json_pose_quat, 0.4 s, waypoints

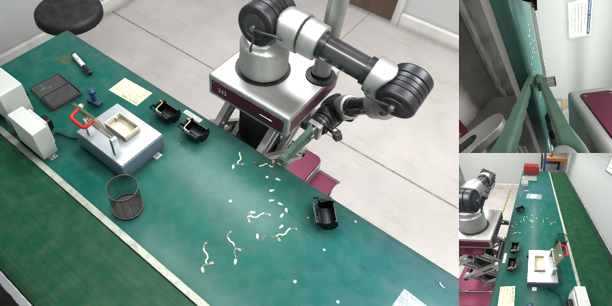R 180 202 11, 100 -6 -8, 8 0 100, 0. Camera 884 546 982, -49 -38 -78, -64 77 2
{"arm": {"position": [0.180, 0.202, 0.011], "rotation": [0.497, 0.532, 0.506, 0.463], "gripper": 0.000}}

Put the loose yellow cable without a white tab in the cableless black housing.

{"arm": {"position": [0.176, 0.200, 0.001], "rotation": [0.497, 0.532, 0.506, 0.464]}}
